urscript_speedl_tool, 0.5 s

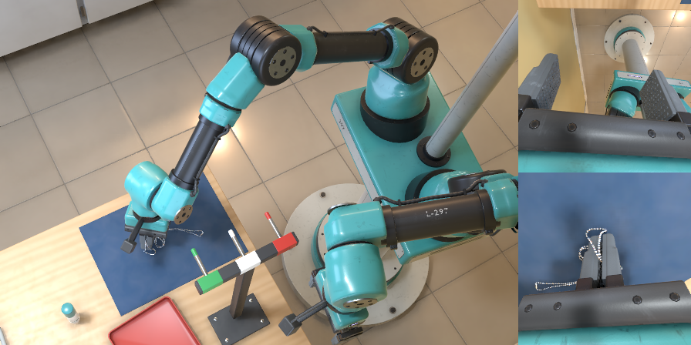R -126 1494 519, -5 94 -33, -99 1 17, 2. L 226 1124 276, 0 100 0, -34 0 94, 94. Camera 1525, 8 90 43, 100 -9 0

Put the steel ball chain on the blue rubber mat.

speedl(in_tool([0.000, 0.000, 0.000, 0.00, 0.00, 0.00]), a=5) # right
rq_move(161) # right
speedl(in_tool([0.000, 0.000, 0.000, 0.00, 0.00, 0.00]), a=5) # left
rq_move(0) # left
